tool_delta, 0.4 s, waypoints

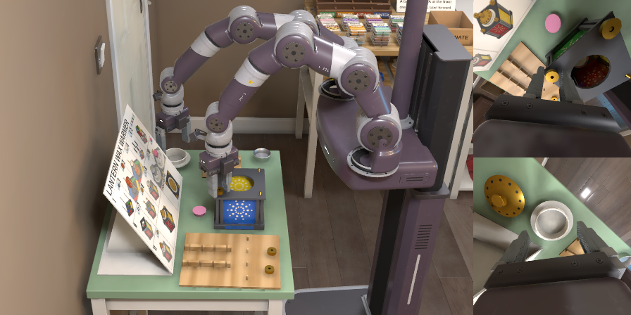R -179 1143 1755, 0 100 0, 68 0 73, 92. L -32 1081 1441, 1 100 0, 81 -1 59, 32. Base. Camera 1213, 1 56 83, 100 -1 0

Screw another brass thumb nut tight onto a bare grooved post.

R500500500 L500501500500499468500 B500500500
